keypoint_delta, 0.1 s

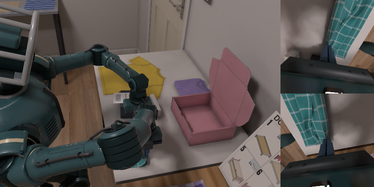R 42 792 644, 0 100 -1, 97 0 23, 2. L 10 791 816, -1 100 -1, -97 -1 -23, 2. Base. Camera 830, 2 61 79, 100 -3 0

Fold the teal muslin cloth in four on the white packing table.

R498483499504499501495500499 L497482499504501500495501498
